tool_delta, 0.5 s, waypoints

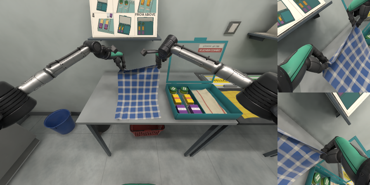R 130 267 565, 14 96 25, -2 -26 97, 0, tips 14 42 124, 24 49 125, 4 47 125, -10 43 56, -22 42 51. L -99 275 561, 26 95 15, -42 25 -87, 0, tips 14 -35 125, 23 -48 125, 6 -48 126, -10 -43 56, -22 -42 51. Base. Head 0 33. Camera 489, 0 66 75, 100 0 0

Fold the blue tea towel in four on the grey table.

R507538551499500500501t503521491i497490496m501491495r500500500l501499500 L471468543501500500500t504473489i497511496m498513492r500500500l501501500 B500500500
